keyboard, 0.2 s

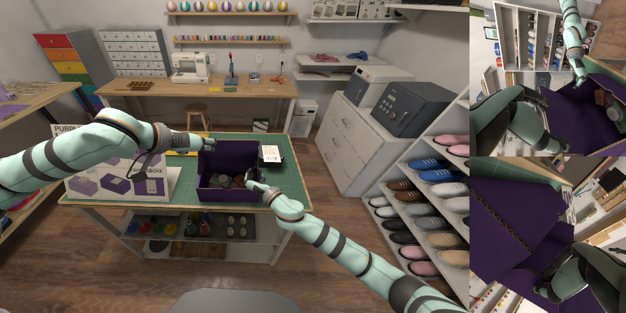R 66 460 410, 4 0 100, -100 -1 4, 0, tips 13 20 104, 16 30 100, 4 31 101. L -101 304 346, 5 77 64, -99 12 -8, 60, tips 13 -3 105, 17 -76 105, 3 -76 105. Base. Head 3 41. Camera 601, 0 69 72, 100 0 0

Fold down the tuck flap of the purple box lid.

L> d18 r28 s6 i1 q4 l7 x1
